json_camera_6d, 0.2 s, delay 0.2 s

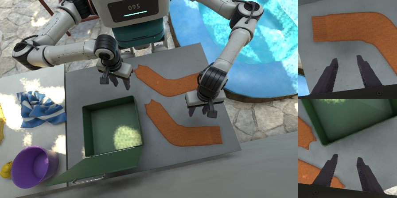R -126 -65 713, 3 37 93, -94 -30 15, 49. L 216 59 676, 10 45 89, -99 15 4, 49. Base. Camera 748, -8 -31 -95
{"right": {"position": [-0.126, -0.065, 0.713], "rotation": [-0.331, 0.880, -0.340, -0.943, -0.297, 0.150], "gripper": 0.049}, "left": {"position": [0.216, 0.059, 0.676], "rotation": [0.119, 0.880, -0.460, -0.988, 0.152, 0.035], "gripper": 0.049}, "base": [0.000, 0.000, 0.000]}

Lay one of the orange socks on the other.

{"right": {"position": [-0.072, -0.065, 0.686], "rotation": [-0.582, 0.747, -0.322, -0.813, -0.536, 0.225], "gripper": 0.030}, "left": {"position": [0.259, 0.101, 0.664], "rotation": [0.084, 0.837, -0.540, -0.991, 0.127, 0.042], "gripper": 0.030}, "base": [0.000, 0.000, 0.000]}
